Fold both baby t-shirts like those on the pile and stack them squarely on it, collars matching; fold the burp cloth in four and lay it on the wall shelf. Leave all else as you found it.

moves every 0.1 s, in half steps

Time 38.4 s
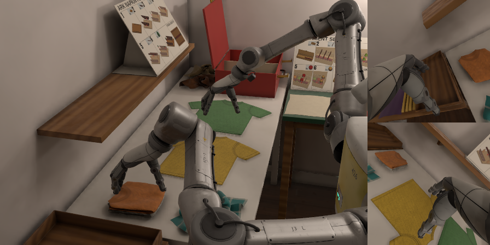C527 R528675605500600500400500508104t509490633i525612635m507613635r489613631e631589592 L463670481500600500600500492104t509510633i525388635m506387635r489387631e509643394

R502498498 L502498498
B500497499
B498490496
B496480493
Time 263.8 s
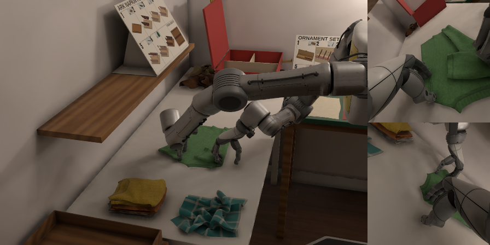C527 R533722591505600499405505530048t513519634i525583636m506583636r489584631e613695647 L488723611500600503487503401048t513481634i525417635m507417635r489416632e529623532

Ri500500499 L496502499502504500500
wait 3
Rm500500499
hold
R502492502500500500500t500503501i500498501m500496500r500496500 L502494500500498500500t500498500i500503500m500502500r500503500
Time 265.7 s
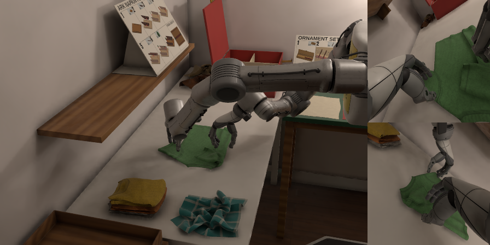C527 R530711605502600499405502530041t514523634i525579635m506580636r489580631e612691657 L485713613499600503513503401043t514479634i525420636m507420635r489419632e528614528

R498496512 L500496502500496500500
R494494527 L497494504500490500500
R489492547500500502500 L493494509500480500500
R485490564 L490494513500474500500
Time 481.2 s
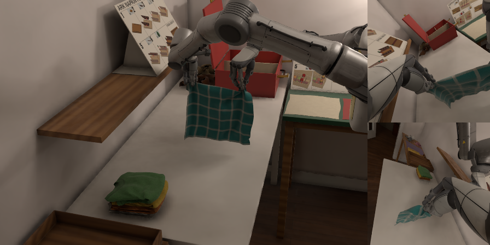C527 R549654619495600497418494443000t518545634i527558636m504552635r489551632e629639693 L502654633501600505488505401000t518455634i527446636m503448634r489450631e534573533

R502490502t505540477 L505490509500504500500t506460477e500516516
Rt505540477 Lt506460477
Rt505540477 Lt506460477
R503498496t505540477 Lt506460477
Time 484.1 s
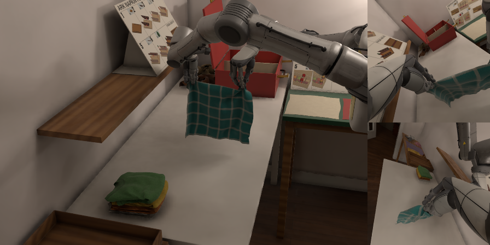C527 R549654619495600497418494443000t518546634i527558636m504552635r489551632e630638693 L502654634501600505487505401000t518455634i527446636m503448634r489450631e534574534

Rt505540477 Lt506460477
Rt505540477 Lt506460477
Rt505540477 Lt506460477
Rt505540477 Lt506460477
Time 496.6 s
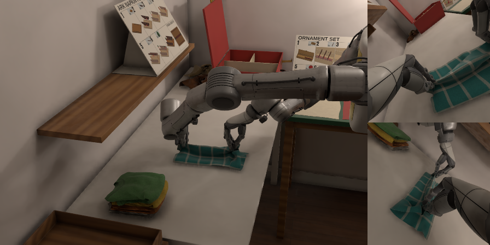C527 R540711603496600501403496522000t518547634i527559637m504551634r489551632e626684659 L491712613501600505483505402000t518455634i527446636m503448634r489450631e524618523

R509524538500504498500t505538478e523496522 L508518529498504502500t506460477
R508532529500506498500t505538478 L506524525498504502500t506460477
R505536521t505538478 L505530519500506502500t506460477
R502534512500504500500t505538478 L505532511500506500500t506460477
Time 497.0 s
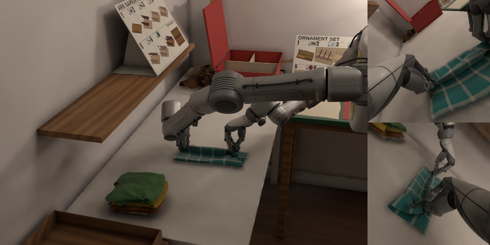C527 R541718609497600501403497525000t518547634i527559637m504551634r489551632e631684661 L492718618501600503479504402000t518455634i527445636m503448634r489450631e527625531

R501528504t505538478 L503528505500506500500t506460477
R502516500t505538478 L502514500t506460477
Rt505538478 Lt506460477
Rt505538478 L502498498t506460477
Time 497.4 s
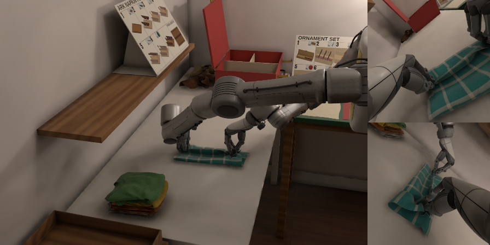C527 R541721609497600501404497526000t518547634i527559637m504551634r489551632e633686661 L491721618501600503477503403000t518455634i527445636m503448634r489450631e529630533

Rt505538478 Lt506460477
Rt505538478 Lt506460477
Rt505538478 Lt506460477
Rt505538478 Lt506460477
R501498496t505538478 Lt506460477
Rt505538478 Lt506460477
Rt505538478 Lt506460477
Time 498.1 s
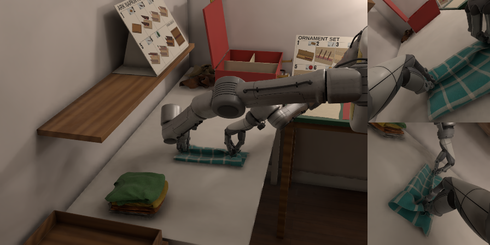C527 R541721609497600501404497526000t518547634i527559637m504551634r489551632e632686661 L491721618501600503477503403000t518455634i527445636m503448634r489450631e529630533

Rt505538478 Lt506460477
Rt505538478 Lt506460477
R502500500t505538478 Lt506460477
R502502502t505538478 L502502498t506460477
R503504505t505538478 L502504498500502500500t506460477
R503504507t505538478 L504504499t506460477
R503502507t505538478 L504504499500502500500t506460477
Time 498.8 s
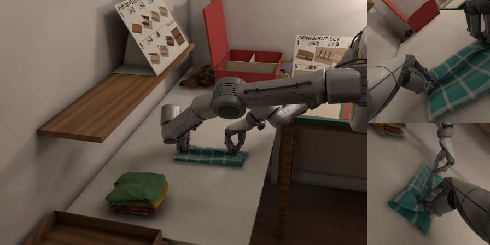C527 R542722610497600501404497526000t518547634i527559637m504551634r489551632e633686661 L491721618501600503476503403000t518455634i527445636m503448634r489450631e530631534

Rt505538478 Lt506460477
Rt505538478 Lt506460477
R502502500t505538478 Lt506460477
Rt505538478 Lt506460477
Rt505536479i493475488m501490494r500501500 L504504499500502500500t505462478i492524488m502509495r500498500
R504500501t501519490i495489494m502502499r500508501 L504504501t502480490i496507497m503497499r500487502
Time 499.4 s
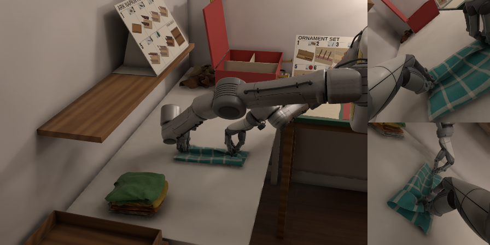C527 R542722610497600501404497526000t518547634i527559637m505552635r489551632e634686662 L491722619501600503475504403000t518455634i527445636m503449634r489450631e530631534

R506500499500502500500t497489499i499513500m501515500r500527503 L506504503t497510499i499486500m504479502r499475503
R508500499t495471501i499519500m500528502r500526500 L505504505t495528500i500476500m503468503r499468502e511524508
R506500499t495467502i500522499m500525502 L505502505t495532500i500474498m502473501r500482499e511526508
R506498499t496479501m500518500r500508498 L506500503t496522500i499480498m501484499r501491498
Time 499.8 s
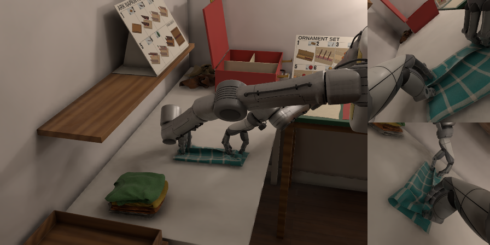C527 R543723610497600501404497527036t514525634i525578636m506577636r489578632e635686662 L492723620501600503475503403040t514477634i526422636m506419636r488420633e531634535

R508498499500502500500i499509498m500506499r500505499 L506496503i499492499m501496499r501495499
R508498499t500497500i500501500 L506496503t500501500i499499500
R508500499i500498500 L505496505t500499501
R506500499r500501500 L505498505
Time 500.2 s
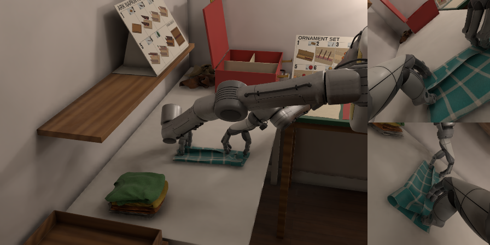C527 R544722610497600501404497528050t513517634i525584635m506583635r489583631e636687662 L492722621501600503475503403053t513484634i525415635m507415635r489415632e532634536

R508500499502502500500i500500501 L504498503500502500500t500499500
R508500499t500505500i500499500m500499500r500497500 L504498503t500499500
R508500497t501510499i500496500m500498500r500496500 L506498503t500499500
R506500499t501511499i500495499m500497500r500496500 L507498505
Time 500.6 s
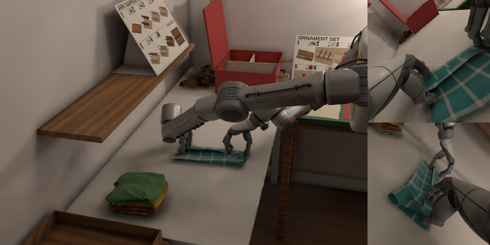C527 R545723610497600501404497529044t514522634i525582635m506582635r489580631e636687661 L493723622501600503474503404052t513484634i525415635m507415635r489415632e533635538

R506500499t500507499r500497500 L505498505
R506500499500502500500t500502500m500498500r500496500 L504498503
R508498499t499499500m500498500 L504498503
R508498499r500497500 L506498503
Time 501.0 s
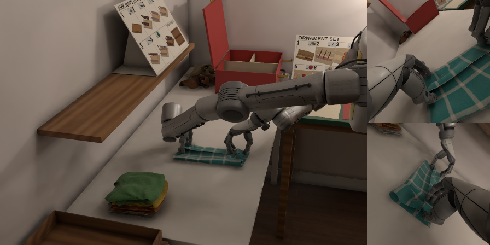C527 R546723610497600501405497530035t515528633i525579635m506579635r489576631e637687661 L493722624501600503474503404052t513483634i525415635m507415635r489415632e534636539

R506500499 L506498503
R504500499t499498500
Rt499498501
Rt499497501i500500501 L505498497
hold
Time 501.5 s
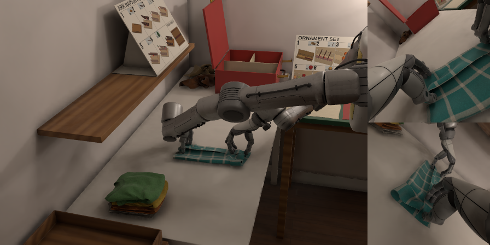C527 R547723610497600501405497530036t515527634i525579635m506578635r489574631e638688661 L493723625501600503474503404052t513483634i525415635m507415635r489415632e534637540

R500498498r500499500e493494505 L505496497t500499499
R502492498t500499500m500499500 L505490497
R502484498r500499500 L503482496500498500500
R502474498 L503472496500496500500
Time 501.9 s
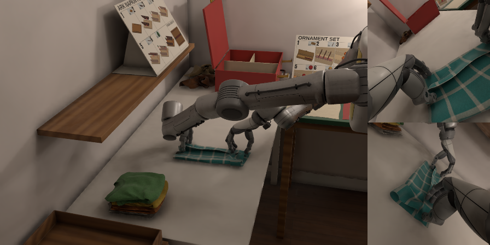C527 R547721611497600501405497530036t515526634i525579636m506577635r489573631e637687662 L493721625501600503475503403051t513482633i525415635m507415635r489415632e533635539

R500468498t500498501i500499500m500501501r500503500 L505466497502494500500t500501500
R500466498t499494501i500502500m500504501r500509500 L505464497502492500500
R500468498t499494500i500504500m500505500r500509500 L505468495500494500500
R500472498 L505474497500496500500
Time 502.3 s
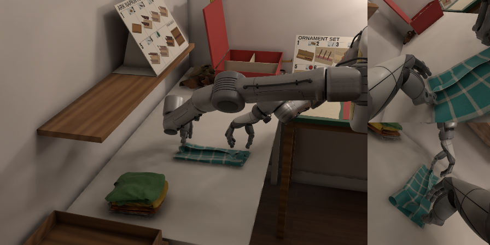C527 R547714610497600501405496530045t514520634i525582636m506581635r489582631e635685663 L493714624500600503479503402052t513483633i525415635m507415635r489415632e530626536

R502482498 L502480498
R502490498 L502488498500498500500
hold
hold
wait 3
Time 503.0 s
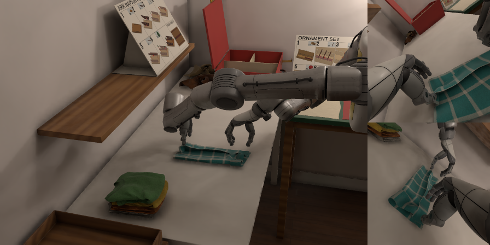C527 R547713610497600501405497530047t513519634i525583636m506582635r489583631e634685663 L493713624500600503480503402052t513483633i525415635m507415635r489415632e529624535

L503498496
hold
L503498496
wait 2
R498496502498498502500t500501500i500499500m500499500r500499500 L504494488500492498500t500498501i500502500m499502500r500503500
R491494505 L505492479500484498500t500497500i500501500m499501500
R486492510496494501500 L505486466501474496500t501487499i500507500m500504500
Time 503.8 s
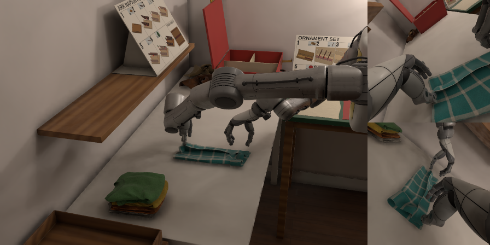C527 R546712611496600500404496529046t514520634i525582636m506582635r489582631e635685663 L494712622501600503486504401049t513482634i525416635m506416635r489417632e527621531

R482490514496492501500 L508486459499468494500t500498500i500502500m500502500
R482490516494492501500e497480524 L511486455499464494500t500493500i500504500m500503500
R480492515494492501500 L514488458501462494500t499505501i500499500m500500501
R480492515493492503500 L516488460501462494500m500500501
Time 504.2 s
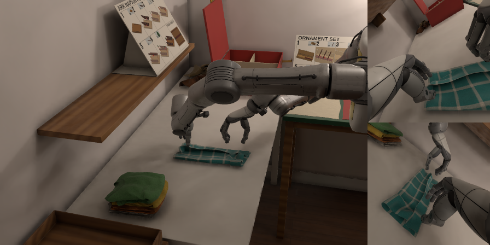C527 R542711614496600496403497523045t514520634i525582636m506582635r489582631e634681668 L496710614504600504511504401039t514475634i525421635m506419635r489418632e523612521

R480494513495492503500 L517490464501464494500m500499500
R480496511494492501500 L519492468501464494500
R478496511494494501500 L520498471501464494500
R476496511494494501500 L522498477503462494500
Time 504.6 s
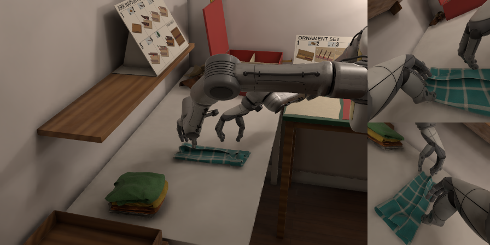C527 R537710616496600492402497518045t514520634i525582636m506582635r489582631e634679670 L499708608507600507537504407045t514480634i525419635m506418635r489418632e522606513

R476498511495494503500 L525500481503462496500
R477500509495494503500 L527500482503464496500
R477500509496494501500 L529502482503464496500
R477502509496494501500 L531506482503464496500
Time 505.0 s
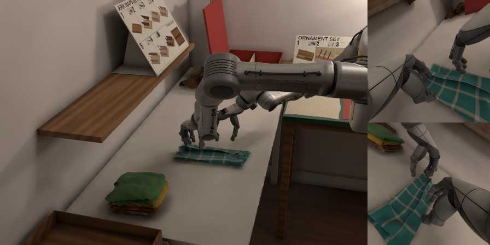C527 R532711618495599488401497514045t514520634i525582636m506582635r489582631e632677671 L504709604508599511561504421045t514480634i525419635m506418635r489418632e522604510

R477506509494494501500 L531510484503462496500e500506502
R477508507494494501500 L533512484503462496500e501508510
R475506506496494501500 L535512485503464496500
R475508506495494503500 L537514485502464498500
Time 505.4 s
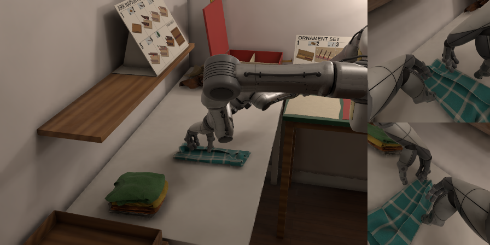C527 R527712620495599484400497509045t514520634i525582636m506582635r489582631e630675672 L510711601507598516580504440045t514480634i525419635m506418635r489418632e522606510

R475512504496496501500 L537516485502464498500
R479510503496496501500 L532514488502470498500
R486506502 L523510493502480500500e501530506
L513506496502490500500e500522498
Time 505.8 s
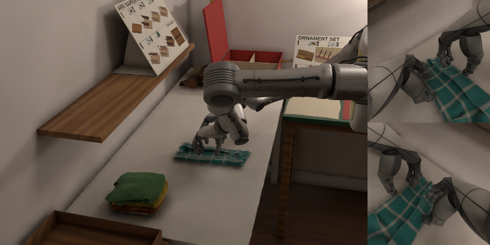C527 R522715621495598481400496506045t514520634i525582636m506582635r489582631e628674671 L516714599504598519591504459045t514480634i525419635m506418635r489418632e522611511

L506502499500496500500e500514498
Le500508500
R500496500e495492503
hold
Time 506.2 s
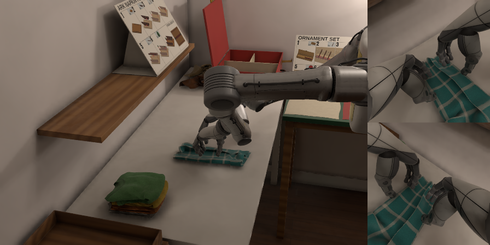C527 R522715621495598481400496506045t514520634i525582636m506582635r489582631e628675671 L517715599504598519592504460045t514480634i525419635m506418635r489418632e522613510

hold
hold
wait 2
L500498500
hold
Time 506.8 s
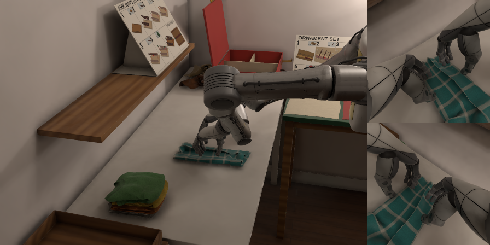C527 R522715621495598481400496506045t514520634i525582636m506582635r489582631e628674671 L517715599504598519592504460045t514480634i525419635m506418635r489418632e522613510

hold
hold
R500504498 L502504498
R501510496502502500500 L502510498
R503518496502504500500 L502518498
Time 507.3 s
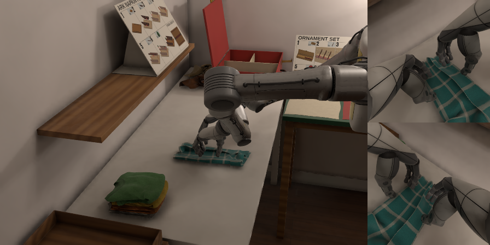C527 R522716621495598482400496507045t514520634i525582636m506582635r489582631e628674671 L517716599504598519592504460045t514480634i525419635m506418635r489418632e522614510

R503522496502506500500 L502522498e501520504
R501526496504506499500 L502526500e503524508
R501526496504506499500 L500526500e503526507
R501520496502506500500 L500520498e503522507
